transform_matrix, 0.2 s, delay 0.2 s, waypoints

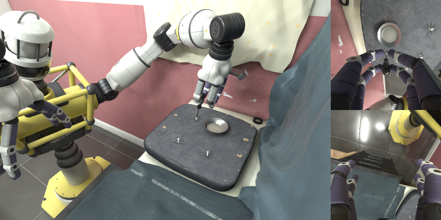R 479 -83 217, 0 0 -100, -58 81 0, 202, tips 29 -117 235, 29 116 235, -29 116 235, -29 -116 235. L 687 586 223, -18 14 -97, 26 -95 -19, 11, tips 29 19 235, 29 -18 235, -29 -22 235, -29 24 235. Camera 1106 -32 672, -62 53 -58, 65 76 0
right matrix: -0.813 -0.582 0.000 0.479 -0.582 0.813 0.000 -0.083 0.000 0.000 -1.000 0.217; gripper: 0.202; thumb: 0.029 -0.117 0.235; index: 0.029 0.116 0.235; middle: -0.029 0.116 0.235; ring: -0.029 -0.116 0.235
left matrix: 0.948 0.260 -0.184 0.687 0.288 -0.947 0.143 0.586 -0.137 -0.188 -0.973 0.223; gripper: 0.011; thumb: 0.029 0.019 0.235; index: 0.029 -0.018 0.235; middle: -0.029 -0.022 0.235; ring: -0.029 0.024 0.235

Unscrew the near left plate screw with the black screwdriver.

right matrix: -0.813 -0.582 -0.001 0.479 -0.582 0.813 0.000 -0.083 0.001 0.000 -1.000 0.218
left matrix: 0.847 -0.500 -0.184 0.684 -0.487 -0.866 0.113 0.564 -0.216 -0.006 -0.976 0.220; thumb: 0.029 0.019 0.234; middle: -0.029 0.026 0.209; ring: -0.029 -0.026 0.209
